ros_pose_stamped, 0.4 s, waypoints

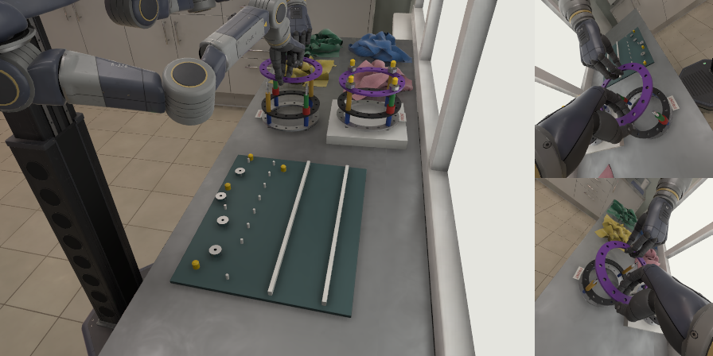R 445 280 180, 0 -1 -100, 17 99 -1, 16, tips 15 32 124, 24 62 125, 7 63 125, -10 43 56, -22 41 51. L 439 439 179, 0 -1 -100, -24 97 -1, 16, tips 15 -32 124, 24 -62 125, 6 -64 125, -10 -43 56, -22 -41 51. Base. Camera 675 -721 641, -22 76 -62, 97 24 -4
right_pose: {position: {x: 0.4447, y: 0.2805, z: 0.1798}, orientation: {x: 0.084, y: 0.996, z: -0.004, w: 0.002}}
right_gripper: {position: 0.0156}
right_thumb: {thumb_x: 0.0151, thumb_y: 0.0320, thumb_z: 0.1241}
right_index: {index_x: 0.0240, index_y: 0.0620, index_z: 0.1252}
right_middle: {middle_x: 0.0069, middle_y: 0.0632, middle_z: 0.1254}
right_ring: {ring_x: -0.0099, ring_y: 0.0430, ring_z: 0.0556}
right_little: {little_x: -0.0217, little_y: 0.0414, little_z: 0.0507}
left_pose: {position: {x: 0.4386, y: 0.4391, z: 0.1788}, orientation: {x: -0.123, y: 0.992, z: -0.003, w: 0.000}}
left_gripper: {position: 0.0158}
left_thumb: {thumb_x: 0.0154, thumb_y: -0.0323, thumb_z: 0.1240}
left_index: {index_x: 0.0239, index_y: -0.0625, index_z: 0.1248}
left_middle: {middle_x: 0.0062, middle_y: -0.0638, middle_z: 0.1251}
left_ring: {ring_x: -0.0100, ring_y: -0.0431, ring_z: 0.0556}
left_little: {little_x: -0.0217, little_y: -0.0413, little_z: 0.0508}
base: {forward: 0.0000, left: 0.0000, turn_left: 0.000}

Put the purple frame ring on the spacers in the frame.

right_pose: {position: {x: 0.4389, y: 0.2950, z: 0.1630}, orientation: {x: 0.085, y: 0.996, z: -0.001, w: 0.002}}
right_gripper: {position: 0.0010}
right_thumb: {thumb_x: 0.0171, thumb_y: 0.0485, thumb_z: 0.1186}
right_index: {index_x: 0.0227, index_y: 0.0540, index_z: 0.1227}
right_middle: {middle_x: 0.0056, middle_y: 0.0541, middle_z: 0.1216}
right_ring: {ring_x: -0.0101, ring_y: 0.0433, ring_z: 0.0554}
right_little: {little_x: -0.0211, little_y: 0.0406, little_z: 0.0512}
left_pose: {position: {x: 0.4326, y: 0.4534, z: 0.1624}, orientation: {x: -0.127, y: 0.992, z: 0.000, w: 0.001}}
left_gripper: {position: 0.0016}
left_thumb: {thumb_x: 0.0179, thumb_y: -0.0476, thumb_z: 0.1190}
left_index: {index_x: 0.0227, index_y: -0.0550, index_z: 0.1224}
left_middle: {middle_x: 0.0056, middle_y: -0.0541, middle_z: 0.1212}
left_ring: {ring_x: -0.0101, ring_y: -0.0434, ring_z: 0.0554}
left_little: {little_x: -0.0212, little_y: -0.0413, little_z: 0.0508}
base: {forward: -0.0004, left: -0.0002, turn_left: 0.000}
